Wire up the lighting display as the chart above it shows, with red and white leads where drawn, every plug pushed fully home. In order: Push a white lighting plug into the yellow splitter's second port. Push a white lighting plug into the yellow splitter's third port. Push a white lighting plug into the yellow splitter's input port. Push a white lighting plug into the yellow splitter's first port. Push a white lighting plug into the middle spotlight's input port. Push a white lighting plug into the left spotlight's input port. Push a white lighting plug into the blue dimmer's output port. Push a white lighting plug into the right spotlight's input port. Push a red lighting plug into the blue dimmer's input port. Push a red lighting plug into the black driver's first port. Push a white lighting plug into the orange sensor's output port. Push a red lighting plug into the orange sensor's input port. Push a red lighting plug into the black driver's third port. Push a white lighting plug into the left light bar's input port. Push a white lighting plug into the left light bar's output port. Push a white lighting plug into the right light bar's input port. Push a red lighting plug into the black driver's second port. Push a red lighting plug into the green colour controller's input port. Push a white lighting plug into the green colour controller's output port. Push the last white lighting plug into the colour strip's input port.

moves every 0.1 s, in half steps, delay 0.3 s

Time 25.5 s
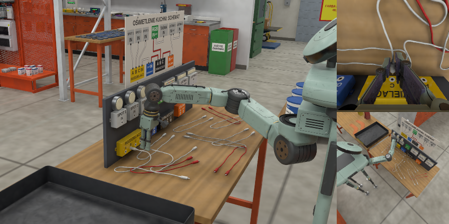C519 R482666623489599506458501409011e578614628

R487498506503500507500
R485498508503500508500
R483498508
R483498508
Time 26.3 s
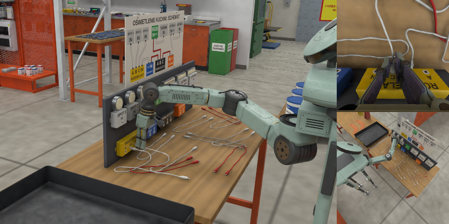C519 R476666625486599506459499409011e574616626

R502500500
hold
hold
hold
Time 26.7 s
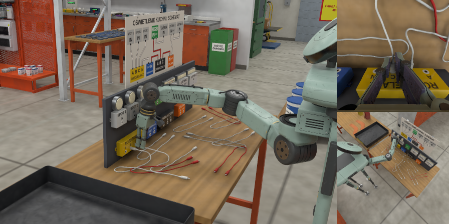C519 R476666625485599506459499409011e575616627

hold
R502498500
hold
hold
R502498500500500500511
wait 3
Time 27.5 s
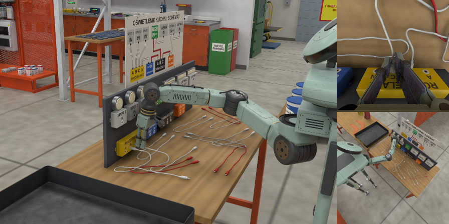C519 R476666625484599506459499409011e576616627

hold
hold
R509490495
R522472489e520478505
